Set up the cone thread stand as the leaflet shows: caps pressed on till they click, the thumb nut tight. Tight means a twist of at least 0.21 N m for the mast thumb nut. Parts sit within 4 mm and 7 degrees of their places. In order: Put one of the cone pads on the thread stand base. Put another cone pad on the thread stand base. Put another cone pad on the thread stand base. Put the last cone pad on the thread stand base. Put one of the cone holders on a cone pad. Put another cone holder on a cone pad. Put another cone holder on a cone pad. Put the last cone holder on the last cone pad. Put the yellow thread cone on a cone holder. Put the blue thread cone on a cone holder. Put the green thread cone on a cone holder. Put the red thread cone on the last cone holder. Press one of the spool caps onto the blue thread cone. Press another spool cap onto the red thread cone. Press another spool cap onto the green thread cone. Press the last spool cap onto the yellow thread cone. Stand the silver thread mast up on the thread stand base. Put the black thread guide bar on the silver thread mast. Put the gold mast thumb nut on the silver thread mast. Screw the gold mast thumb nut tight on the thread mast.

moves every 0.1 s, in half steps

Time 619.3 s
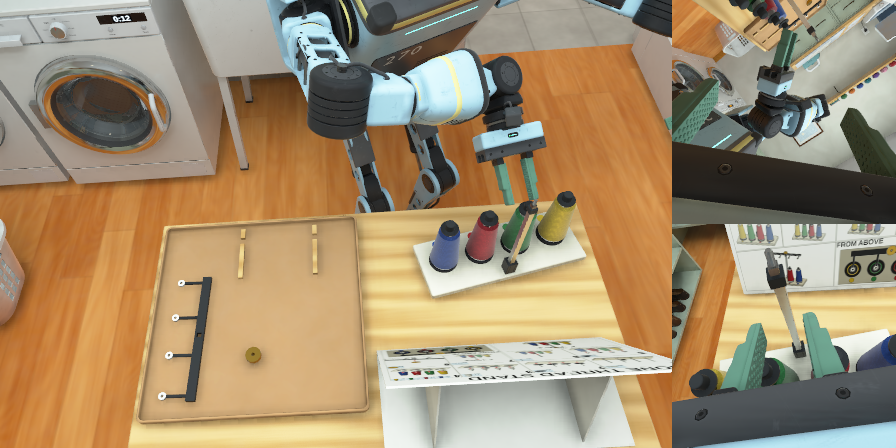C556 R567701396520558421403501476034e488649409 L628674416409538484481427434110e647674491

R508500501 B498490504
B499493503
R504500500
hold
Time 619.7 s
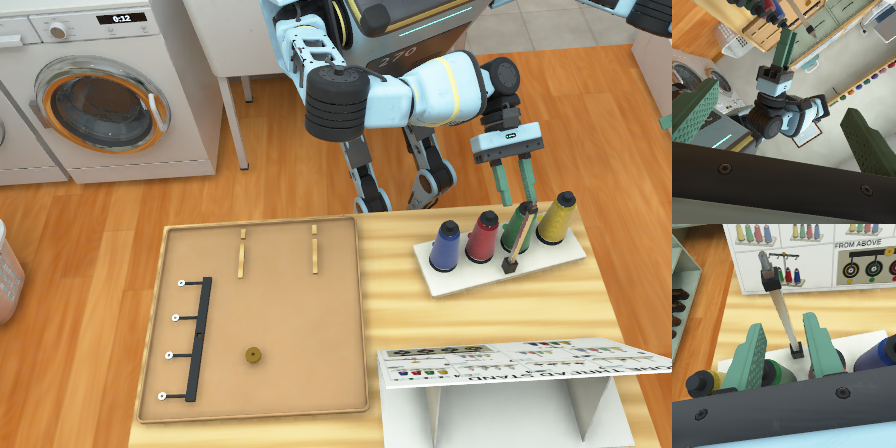C556 R566701396520558421403501476034e488649408 L626674415409538484481427434110e645674491

hold
hold
hold
R471508492506502500506
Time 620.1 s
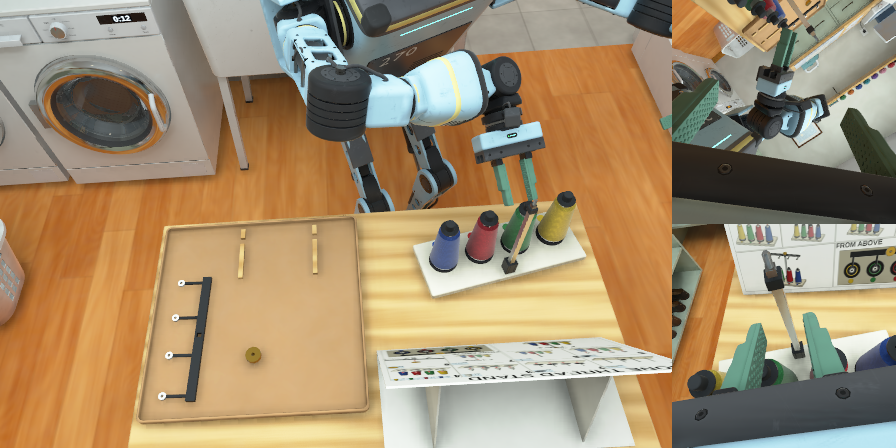C556 R566701396520559421403501476034e488649408 L626674416409538484481427434110e645674491

R439514483510502501500
R414520475514502501500
R400524472518504503500e391510487
R394526472518506503500e388508497
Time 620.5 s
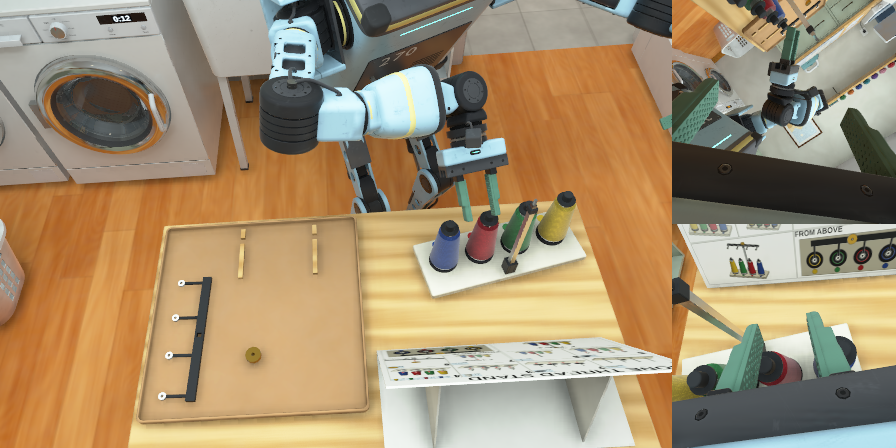C556 R546706391517567428402502479040e470651405 L626674415409538484481427434110e645674491

R394524472518504503500e381516505
R394526474518504503500e381520513
R394526472518504503500e382520523
R394526472518504503500e385524531
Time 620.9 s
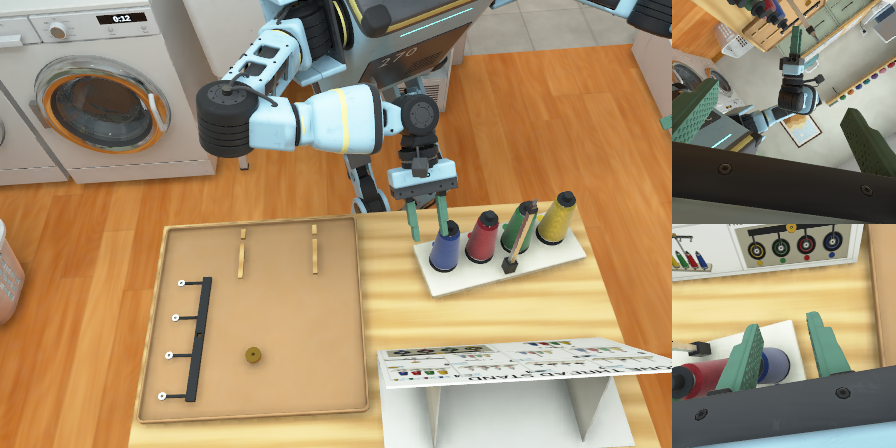C556 R523712385514576437402503482040e444655408 L626674416409538484482427434110e645674491

R394524472520506504500
R394522472518506501500
R394526472518506503500
R396524474518504503500
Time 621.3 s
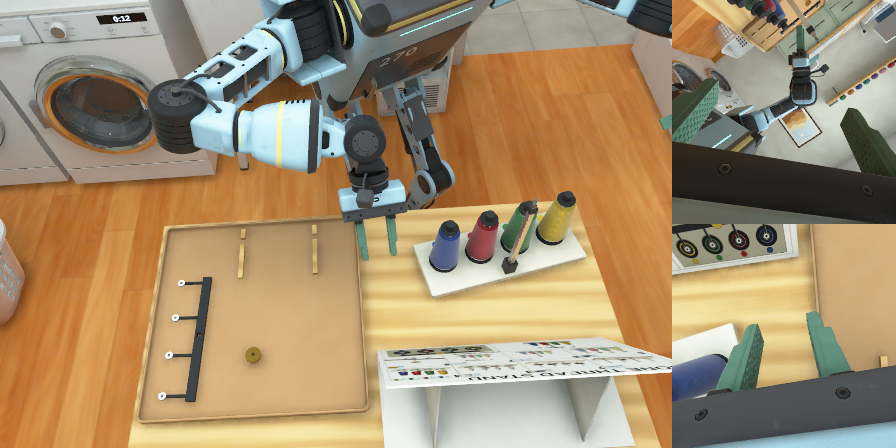C556 R500717379510584447401503486040e421662418 L626674416409538484481427434110e645674491

R396524474518504503500
R396522472518504503500
R396522472518504503500
R394524472518506501500
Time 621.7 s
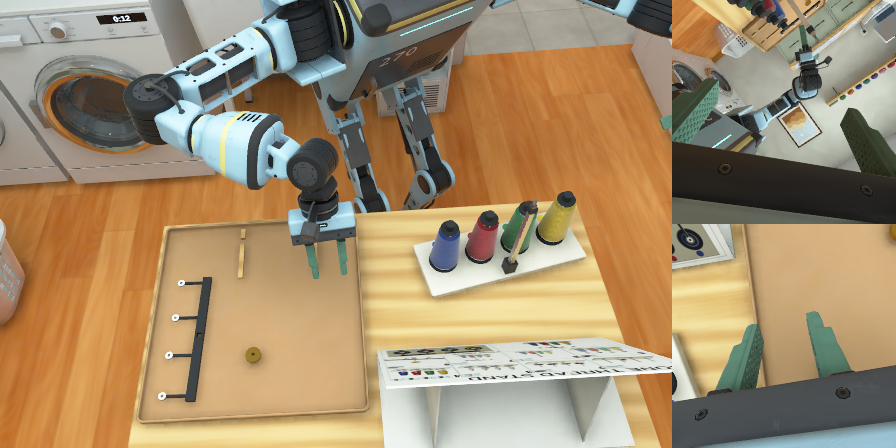C556 R477722373507591459401503489040e407669430 L626674416409538484481427434110e645674491

R396524472518506503500
R396524472518504503500
R394524472518504503500
R394524472516504503500
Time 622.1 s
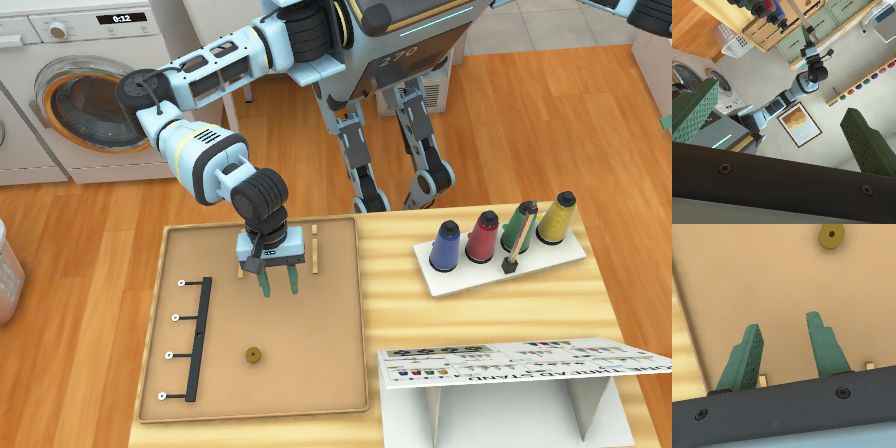C556 R457726367505595469400503492040e400673438 L626674416409538484481427434110e645674491

R394522472516504503500
R396522474518504503500
R394522474518506503500
R396522472518506503500
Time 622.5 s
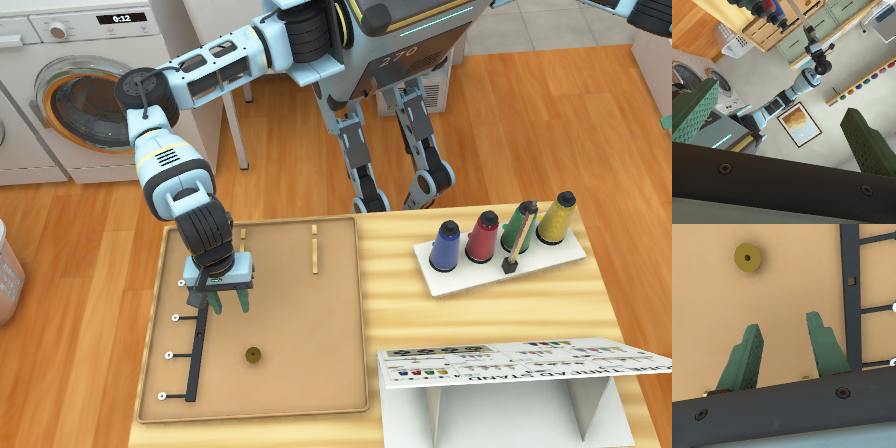C556 R431732361502599483400502496040e398674440 L626674416409538484481427434110e645674491

R398520472516504503500
R414516477514502505500
R435512483510502503500e514490481 Le502500500
R465506491506502502500
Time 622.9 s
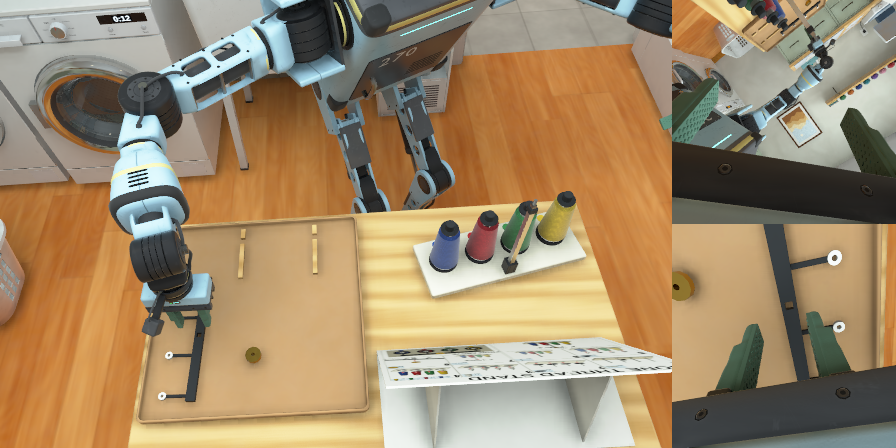C556 R415735357501600493400501498040e401674436 L626674416409538484481427434110e645674492

hold
hold
hold
R502530500500502500500
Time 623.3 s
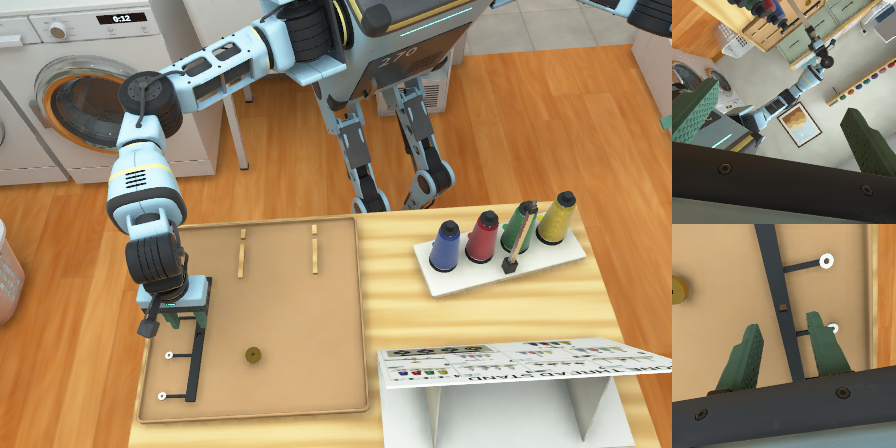C556 R414736356500600493400500499040e402673435 L626674416409538484481427434110e645674492

R504560500500504500500
R502568500
R500558500
R500534500
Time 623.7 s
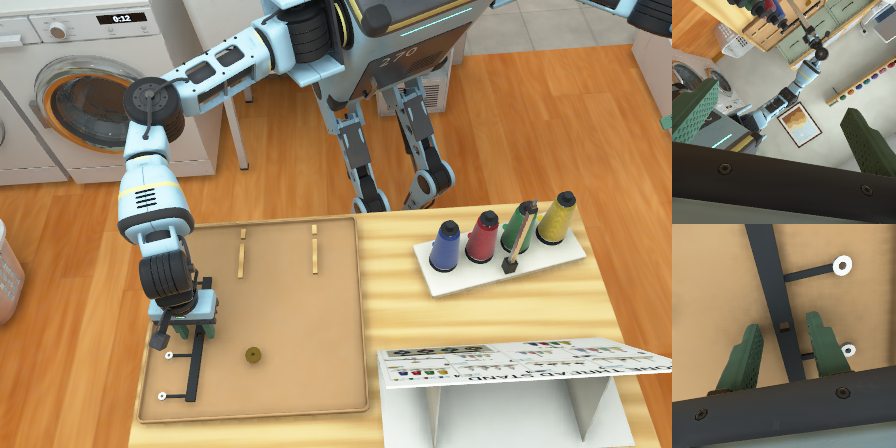C556 R414749356500600494400500500040e403674433 L626674416409538484481427434110e645674492

hold
hold
R500500500500500500460
R500500500
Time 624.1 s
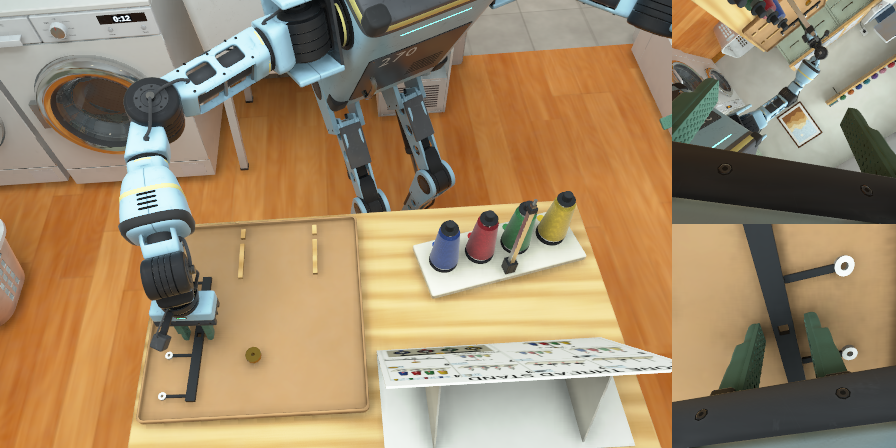C556 R414749356500600493400500500029e403674433 L626674416409538484481427434110e645674492

hold
hold
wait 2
R500498500
R500484500
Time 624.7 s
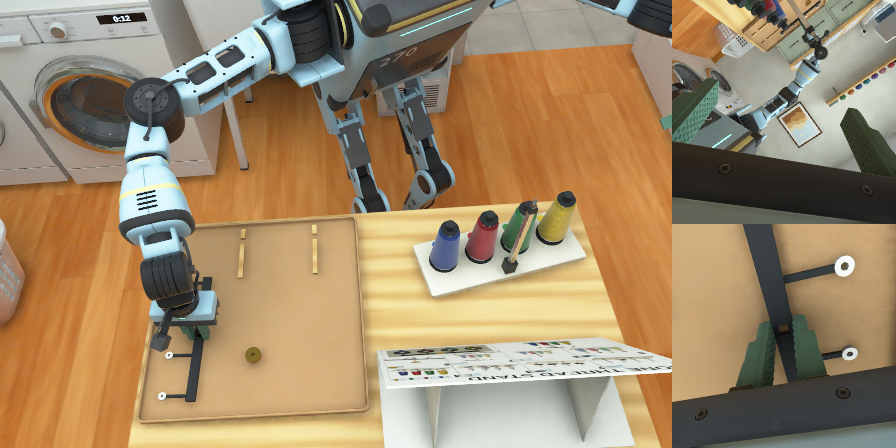C556 R415749356500600493400500500017e403674433 L626674416409538484481427434110e645674492

R500470500
R500464500
R500468500
R500482500
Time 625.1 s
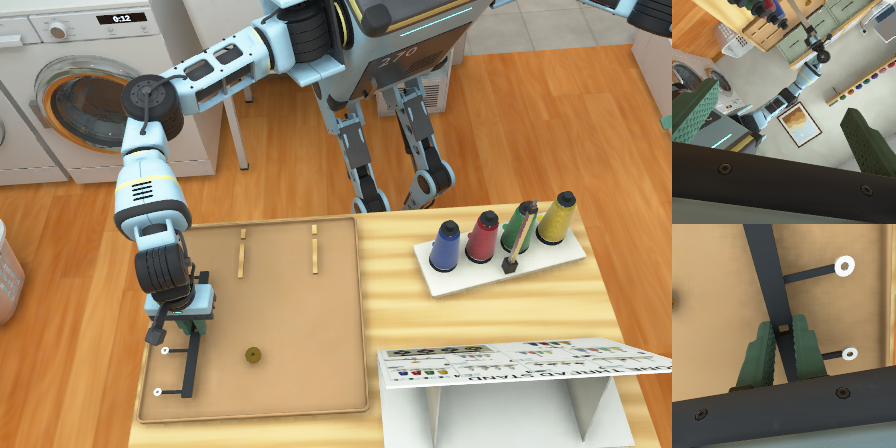C556 R414743357500600493400500500017e402674435 L626674416409538484481427434110e645674492

R500494500
hold
hold
R504470500498508500500
R512438501498514500500
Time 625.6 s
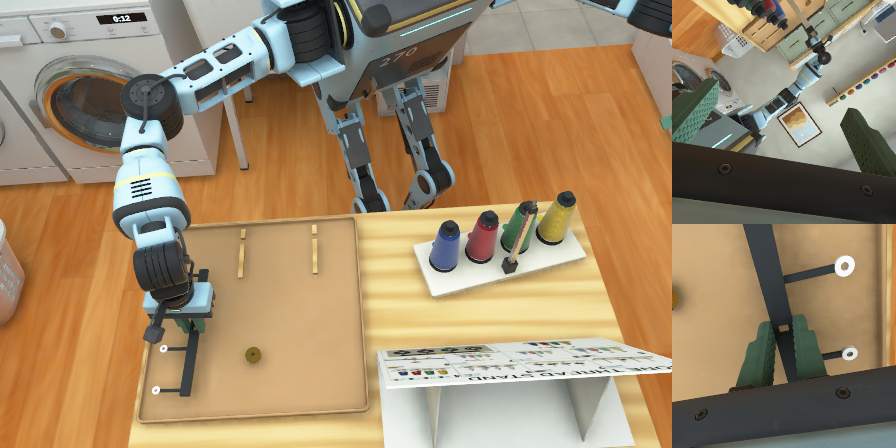C556 R415740356500600493400500503017e402674435 L626674415409538484481427434110e645674492

R534420505500520500500
R558420509500526500500
R581434510500526500500
R595452513500524500500
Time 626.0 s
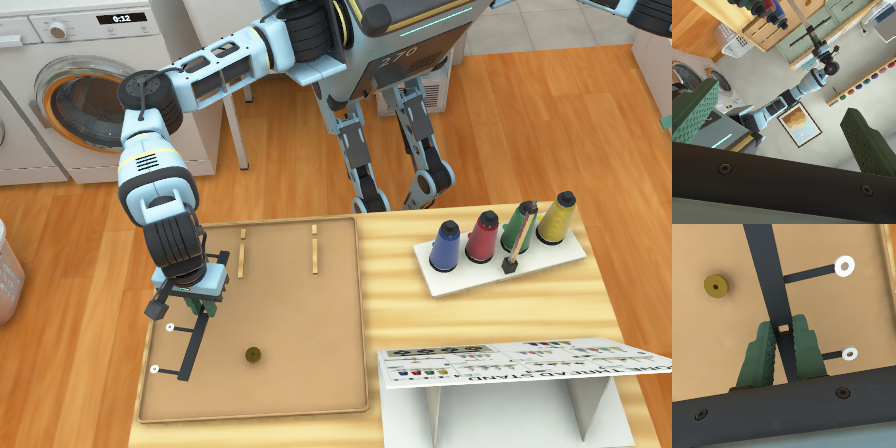C556 R426723358499600492402500520017e402671435 L626674416409538484481427434110e645674491

R603462516502522500500e524478474
R603464516502522500500e528474472
R603464514500522500500e530472470
R603466516500522500500e535472469
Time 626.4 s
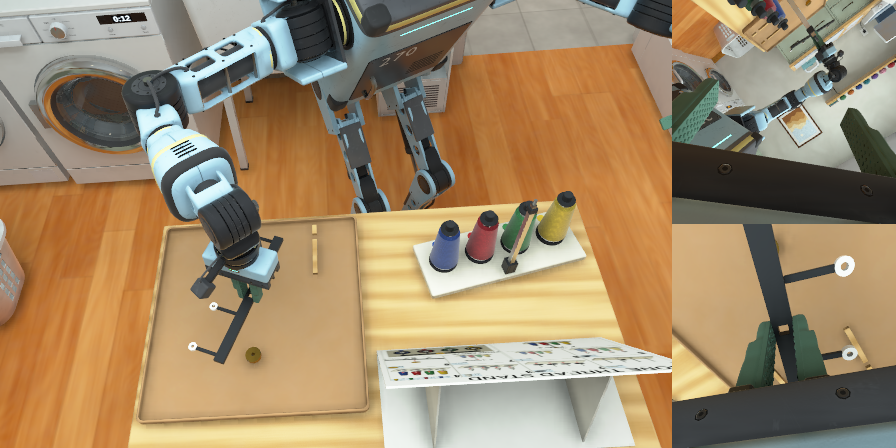C556 R449715361497600493407500536017e408666429 L626674416409538484481427434110e645674491

R605464514500522500500
R605466514500522498500
R603466514500522498500
R603466516500522500500
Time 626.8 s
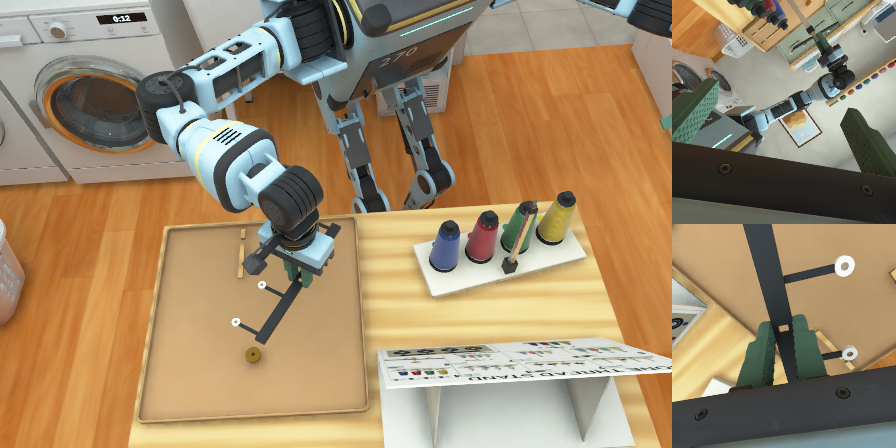C556 R471708365497600494414500551017e418660420 L626674416409538484481427434110e645674491

R603466514500522500500
R603464514498522500500e569464467
R603464514498522500500e572462472
R603464514498522500500e578464474
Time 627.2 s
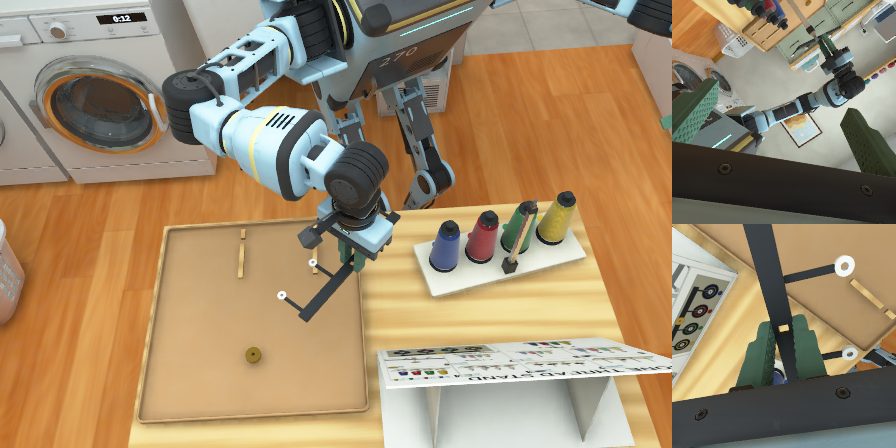C556 R494700368495600494423500564017e433652413 L626674416409538484481427434110e645674492

R601466514500522498500e582464478
R603464514500522498500
R603466516500522500500
R603466516498522500500
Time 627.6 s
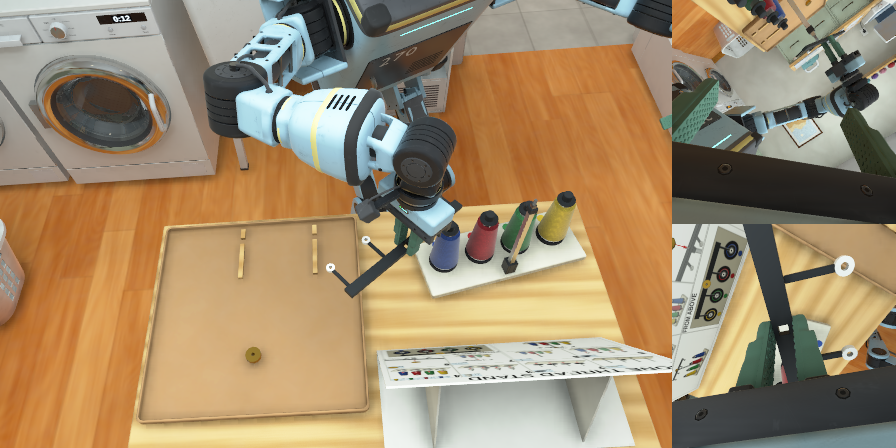C556 R516693371494600496435499576017e452645409 L626674416409538484481427434110e645674492

R605464514498522500500
R605464514498522500500
R605466514498522498500
R605464516498522498500
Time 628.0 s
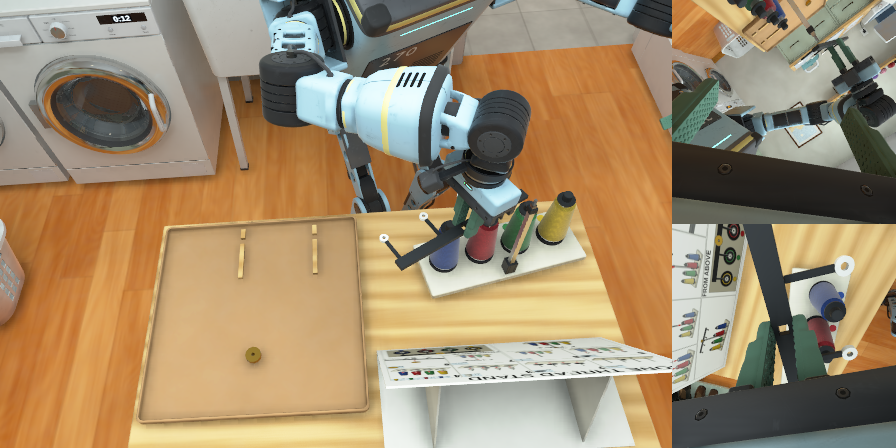C556 R539685374494600496449500586017e474641409 L626674416409538484481427434110e645674492

R603464516498522500500
R601464514498520500500
R589472513498518500500
R575478510498516498500
